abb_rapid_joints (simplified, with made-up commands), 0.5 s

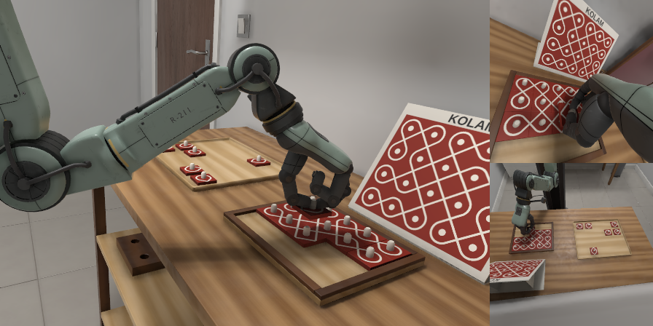R joints 32 7 116 -7 -87 10, 520 -277 67, 0 0 -100, 73 -69 0, 0, tips 22 42 128, 25 68 130, 8 54 76, -13 52 68. Torso joints 583. Base. Camera 13 -619 340, 66 68 -31, 73 -68 7
MoveAbsJ [31.7,7.5,116.2,-6.8,-87.3,9.7], v10, fine, tool0;
g_MoveTo 0.0;
Set_thumb [22.5,42.3,127.6];
Set_index [25.0,68.2,130.4];
Set_middle [8.2,54.2,75.6];
Set_ring [-13.4,52.1,67.5];
Set_torso [583.4];
Set_base [0.0,0.0,0.0];

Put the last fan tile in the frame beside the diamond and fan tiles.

MoveAbsJ [38.6,7.4,112.2,-3.5,-82.5,5.0], v150, fine, tool0;
Set_thumb [23.1,46.5,125.6];
Set_index [25.8,63.1,128.0];
Set_middle [8.2,53.8,75.8];
Set_ring [-13.4,52.2,67.5];
